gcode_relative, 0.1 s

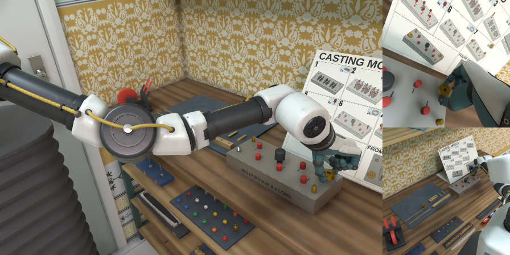R 501 -690 61, 5 -1 -100, 93 -37 5, 13, tips 14 28 125, 15 67 125, 7 45 73, -10 40 66, -21 39 59. Base. Camera -99 -854 522, 63 61 -48, 65 -75 -10

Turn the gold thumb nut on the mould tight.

G91 G1 X0.0 Y0.0 Z0.0 A0.0 B0.0 C0.0 S17.9
M100 (thumb) 0.5 -2.4 0.1
M100 (index) 0.0 2.8 0.0
